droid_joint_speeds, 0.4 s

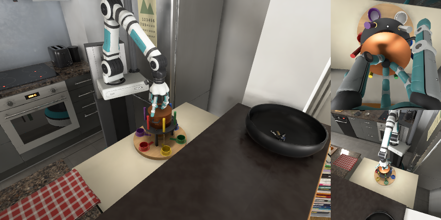R joints -19 9 119 1 52 -40, 471 146 263, 0 1 -100, 51 86 1, 20, tips 0 -18 146, 100 -32 140, 10 15 147, -10 15 146, -100 -32 140. Torso joints 723. Base. Camera 1253 -240 809, -73 40 -55, 47 88 0

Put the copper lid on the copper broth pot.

[0.01, -0.06, -0.03, 0.00, 0.09, -0.01, 0.69, 0.000, -0.042, 0.002, 0.028, -0.009, -0.024, 0.021, 0.033, 0.002, -0.021, 0.028, 0.002, -0.022, -0.007, -0.017, 0.000, 0.000, 0.000, 0.000]
